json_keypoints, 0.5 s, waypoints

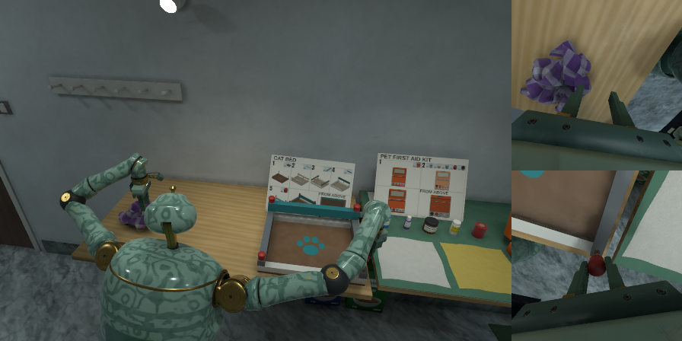R 495 -634 946, -1 0 -100, 66 -76 0, 29. L 454 319 977, -1 0 -100, -94 -34 1, 46. Base. Camera -469 -526 1834, 81 28 -51, 33 -94 0
{"right": {"points": [496.2, -633.4, 1065.6, 478.9, -614.9, 945.7, 511.4, -652.3, 945.5]}, "left": {"points": [455.3, 318.9, 1096.7, 423.0, 308.1, 977.0, 485.0, 330.4, 976.5]}, "base": [0.0, 0.0, 0.000]}

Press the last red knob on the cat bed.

{"right": {"points": [494.3, -635.1, 1043.1, 486.5, -627.9, 923.2, 499.9, -643.3, 923.1]}, "base": [0.0, 0.1, 0.000]}
